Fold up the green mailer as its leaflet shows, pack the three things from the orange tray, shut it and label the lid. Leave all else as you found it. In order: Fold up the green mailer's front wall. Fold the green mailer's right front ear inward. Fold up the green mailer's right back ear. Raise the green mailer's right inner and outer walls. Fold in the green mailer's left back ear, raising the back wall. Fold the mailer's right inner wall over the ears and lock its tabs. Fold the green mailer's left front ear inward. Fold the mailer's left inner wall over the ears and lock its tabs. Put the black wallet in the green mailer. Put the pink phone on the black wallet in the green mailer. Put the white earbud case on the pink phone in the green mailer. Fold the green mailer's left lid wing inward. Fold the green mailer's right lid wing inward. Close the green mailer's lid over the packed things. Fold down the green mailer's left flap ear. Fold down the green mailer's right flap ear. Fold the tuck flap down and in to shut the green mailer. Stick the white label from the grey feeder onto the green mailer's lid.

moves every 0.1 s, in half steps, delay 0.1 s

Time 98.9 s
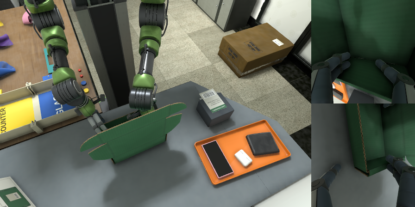C558 R448692342545582464532448421106t500439645i512560647m488564645e397621426 L503697342528592472475535591060t500539645i512462647m488462646e501617424

hold
R493526503 Lt500508501
R495516503
R496506500 L507508505499504498500t500508501
R496494497 L491498500498502501500
R496486497 L474482497495502503500
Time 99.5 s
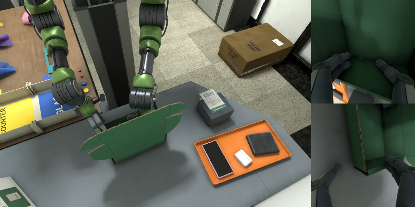C558 R448690342544583466532450420104t500439645i512560647m488558647e397621425 L502697342528592472475535590062t500541646i512462647m488462646e501617424

R494472501 L469444500487510504500t500506500
R484458503509500505500m500467498 L472408507478518504500t500500499
R455450499496486506500m500476497 L485388516470526506500t500495499
R426444494480470510500t500505500i500496500m500481494 L498392523469534504500t500502499i500491500m500491500
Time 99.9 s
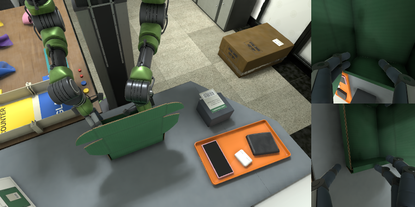C558 R445684341543585468534452419087t500439645i512560647m488525647e397621425 L498685342522589461481543588065t500544646i512462647m488462646e502620434

R404440489469458509500t500512500i500488500m500495498 L523418533478548500500t500512500i500483500m500483500
R394440487461454508500t500512500i500488500m500496501 L549448541489562492500t500521500i500476500m500476500
R391442486461454503500t500512500i500488500m500500502 L570474548503572483500t500525500i500476500m500474500
R396446488462456500500t500512500i500488500m500498501 L578488551514578473500t500519500i500480499m500480500
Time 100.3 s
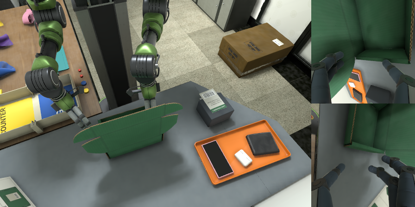C558 R428674338549579463553439441065t500451645i512548646m488519646e398620434 L504674348509585448511551585109t500564646i512438648m488437647e504622448

R427462491474468501500t500512500i500488500m500497501 L580492555520580468500t500511499
R461480497t500512500i500488500 L580494555523580465500
Rt500512500i500488500 L580494555528576466500
Rt500512500i500488500m500499500 L580494555533572466500
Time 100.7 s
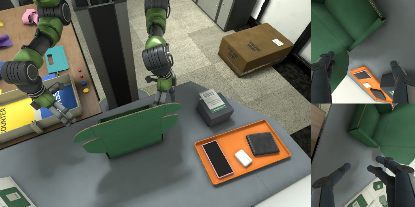C558 R419669337554575462561434456045t500464645i512536647m488516647e401620436 L516673356503589455553537576126t500574645i512426646m488426647e504622453

Rt500512500i500488500 L580494555525572465500
Rt500512500i500488500 L576494552517572467500
Rt500507500i500492500 L553496541508552476500
Rt500508497i500494498m500493497 L527498523
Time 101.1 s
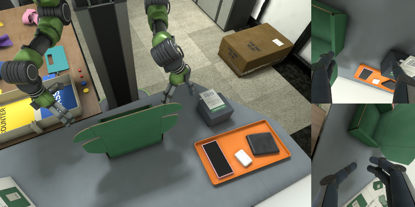C558 R419669337554575462561434456023t500479646i512522647m488516647e401620437 L529672365504594466585515550126t500575645i512426646m488426647e504622459

Rt500503500i500497500m500499500
Rt500506499i500495499m500496499 L501500502499502498500
Rt500514494i500488496m500490496 L500500500
Rt500501500i500499500m500501500
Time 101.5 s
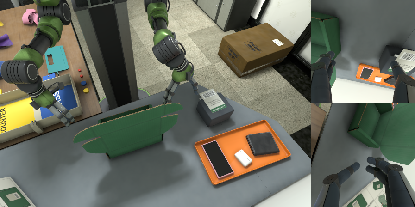C558 R419669337554575462561434456007t500488643i512514645m488510645e401620437 L531672366505594467589511544126t500575645i512426646m488426647e503621463

Rt500495503i500502502m500506502
Rt500492504
R499498503m500504501
R499498503499500498500 L498498505
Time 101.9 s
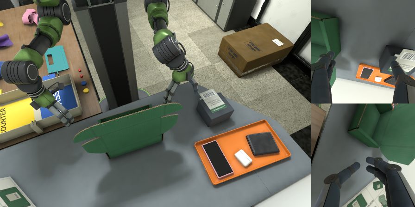C558 R419669337554575462561434456014t500484645i512516647m488515647e401620437 L531672366505594467589511544126t500575645i512426646m488426647e503621463

hold
R499498503
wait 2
L502500504
R500500500 B500500499
R502500499 L503500505500498500500 B500501497
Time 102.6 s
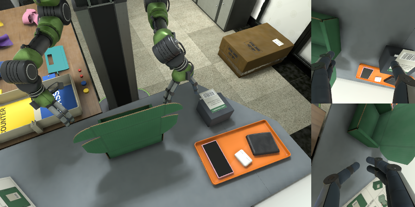C558 R419669337555575462561433456015t500484646i512516647m488515646e401620437 L531672367505594467589511544126t500575645i512426646m488426647e503621463

R505500497498498501500 L503500505 B499501495
R507498497 L505500506 B499502494
R511498495500496500500 L506498508500496500500 B499502493
R511498495500496500500 L507498510 B499503492
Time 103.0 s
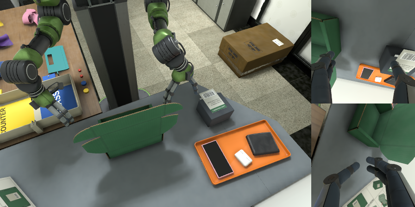C558 R419669337554575461561433456015t500484646i512516647m488515646e401620437 L531672367505594467589511543126t500575645i512426646m488426647e504621463

R514500491500494500500 L508500512500494500500 B499503491
R515500490500494500500 L508500512500494500500 B498504489
R517500489500494500500 L511500513500494500500 B498504487
R519498489500494500500 L511498514500494500500 B498504486
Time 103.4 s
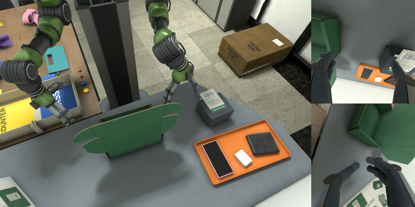C558 R419669337554575461561434456015t500484646i512516647m488515646e401620437 L531672367505594467589511544126t500575645i512426646m488426647e505621463

R521498488500494500500 L512498516500494500500 B498504486
R522498485500492500500 L514498515500492500500 B498505484
R523498484500492500500 L515500517500492500500 B498505483
R525500483500490500500 L516500519500490500500 B498505482
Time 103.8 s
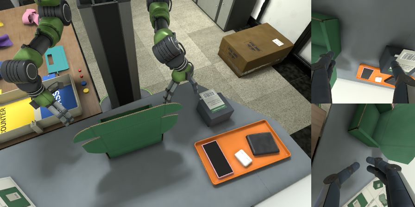C558 R418669337554575461560434456015t500484646i512516647m488515646e401621437 L531672366504594467589511543126t500575645i512426646m488426647e507621463

R526498481500490500500 L516500519500490500500 B497506481
R528498480499490498500 L517498521500490500500 B497507480
R529498482500490500500 L519498522500490500500 B497507479
R531498481498490501500 L520500524500490500500 B497506478
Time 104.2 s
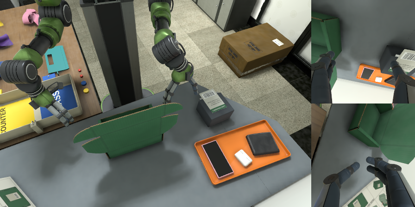C558 R418669337554575461560434456015t500484646i512516647m488515646e401621437 L531672366504594467589511543126t500575645i512426646m488426647e509621464

R532500480500488500500 L519500522500488500500 B497506478
R532500478500488500500 L519500522500488500500 B497507477
R533498477499488498500 L519498522499488498500 B497508476
R535498476500488500500 L522498523499488498500 B497507476
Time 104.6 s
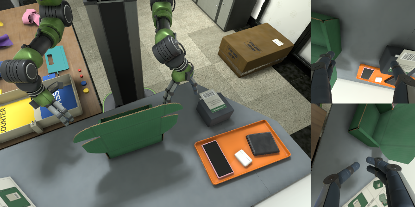C558 R418669338554575461560434456015t500484646i512516647m488515646e402622438 L531672366504594467589511543126t500575645i512426646m488426647e511620463

R535498476500488500500 L523498524500488500500 B497507476
R535498476500488500500 L521500525500488500500 B496508476
R535498476500488500500 L521500525500488500500 B496508475
R535498476500488500500 L522500527500488500500 B497508475
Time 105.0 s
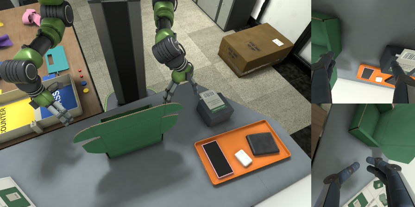C558 R418669338554575461560434456015t500484646i512516647m488515646e403622438 L531672366504594467590511543126t500575645i512426646m488426647e514620464

R535498476500488500500 L523498524500488500500 B497507475
R534500475500488500500 L523500524500486500500 B496508475
R537500475499486498500 L523500524500486500500 B496508475
R536498478497486499500 L521498525500488500500 B497508475
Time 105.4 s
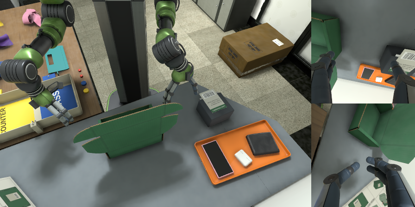C558 R418669338554575461560434455015t500484646i512516647m488515646e404621438 L531672366504594467590511543126t500575645i512426646m488426647e516619464

R538498477498488501500 L523498524500488500500 B497507475
R535498476500488500500 L520498524500488500500 B497507476
R533498475500488500500 L520500524500488500500 B497507476
R533498475500488500500 L520500524500488500500 B497507477
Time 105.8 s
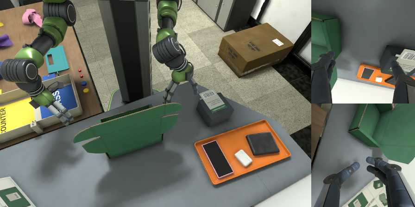C558 R418669338554575461560434456015t500484646i512516647m488515646e406621437 L531672366504594467589511543126t500575645i512426646m488426647e518619463

R533498477500488500500 L519500522500488500500 B497507477
R532498480500490500500 L520498524500488500500 B497507478
R531498481500490500500 L519498522499490498500 B497507479
R531498481500490500500 L519500522499490498500 B497506480
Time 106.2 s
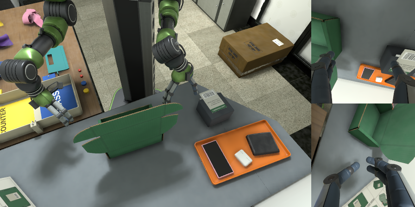C558 R418669338554575461560434456015t500484646i512516647m488515646e407620437 L531672366504594467589511543126t500575645i512426646m488426647e520618463

R529500482500490500500 L519500520500490500500 B497506480
R526500481500490500500 L516498519500490500500 B497506481
R524500482500492500500 L515498517500492500500 B498505482
R523498484500492500500 L515500517500492500500 B498505484
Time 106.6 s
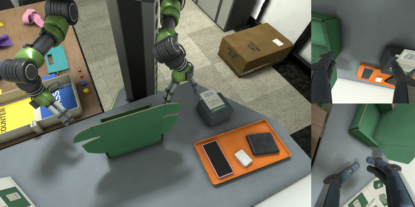C558 R418669338554575461560434456015t500484646i512516647m488515646e409619437 L531672366504594467589511543126t500575645i512426646m488426647e522617463

R522498485499492498500 L514500515500492500500 B498505485
R521498488499492498500 L512500516500492500500 B498505486
R519498489498494501500 L513498514500494500500 B498504487
R517498489498494501500 L511498514500494500500 B498503488
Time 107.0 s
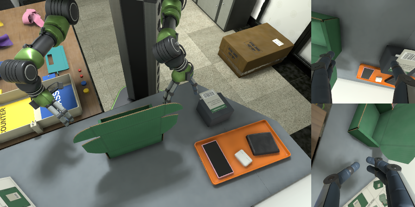C558 R418669337554575461560433456015t500484646i512516647m488515646e410618437 L531672366504594467589511543126t500575645i512426646m488426647e523617463

R515498490500494500500 L511498513500494500500 B498503489
R512498492 L508500512 B499503491
R510500493500496500500 L506500508500496500500 B499502492
R510498493 L505500506 B499502494
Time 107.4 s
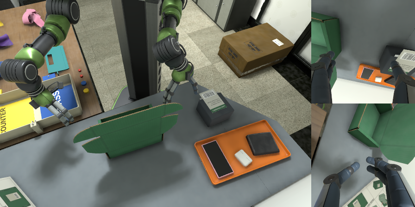C558 R418669338554575461560433456015t500484646i512516647m488515646e410617437 L531672367504594467589511543126t500575645i512426646m488426647e524616463

R509498496 L505498506500496500500 B499502495
R506498499500498500500 B500501497
B500500498
hold
